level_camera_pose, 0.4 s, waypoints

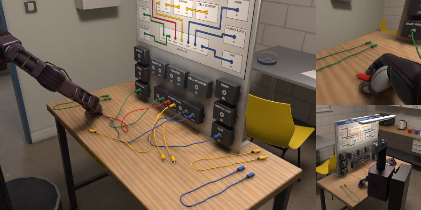R -364 756 1423, -55 76 34, 53 1 85, 15, tips 13 20 104, 13 59 105, 5 37 62, -8 34 55, -18 33 50. Base. Camera 1568, 0 45 89, 100 0 0
R409689606445576534553501585015t500500500i500500500m500500500r500500500l500500500 B500500500

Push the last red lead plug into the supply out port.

R409689606445577533553501585010t500504500i500496500
